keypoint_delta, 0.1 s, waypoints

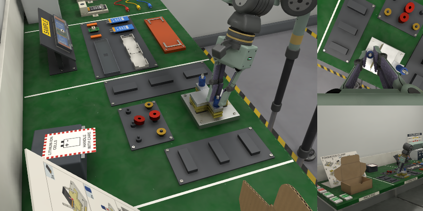R 137 515 631, -26 93 -25, -69 0 72, 17. Base. Camera 589, -2 65 76, 100 3 0

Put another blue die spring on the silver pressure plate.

R500500500508500491492500509 B500500500
